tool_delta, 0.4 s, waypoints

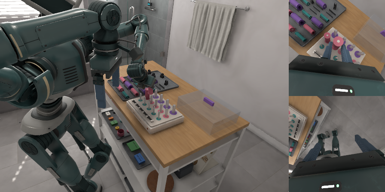R -89 283 463, 0 100 0, -18 0 -98, 110. L 52 486 874, 36 70 62, 87 0 -50, 28. Base. Camera 662, 2 53 85, 100 -5 0

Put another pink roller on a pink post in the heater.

R500500500 L500498532500500499472 B500500500
